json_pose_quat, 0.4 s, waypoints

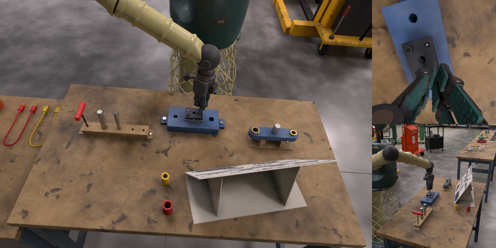R 606 -153 975, 0 0 -100, -75 66 0, 6. Camera 1292 -349 1744, -60 12 -79, 13 99 6
{"arm": {"position": [0.606, -0.153, 0.975], "rotation": [0.001, 0.414, -0.910, 0.000], "gripper": 0.006}}

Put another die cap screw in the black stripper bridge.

{"arm": {"position": [0.607, -0.153, 0.951], "rotation": [0.001, 0.429, -0.903, 0.000], "gripper": 0.000}}
